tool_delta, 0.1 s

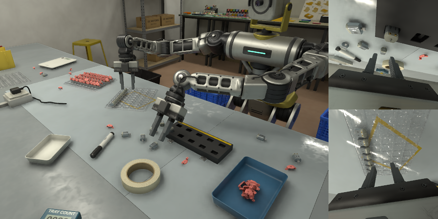R -182 415 992, 0 97 -23, 100 0 -2, 40. L -31 442 626, -44 77 -47, 73 0 -68, 34. Base. Camera 486, -1 48 88, 100 2 0

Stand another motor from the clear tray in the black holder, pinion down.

R552479489502504514500 L503500503500500499500 B500500500
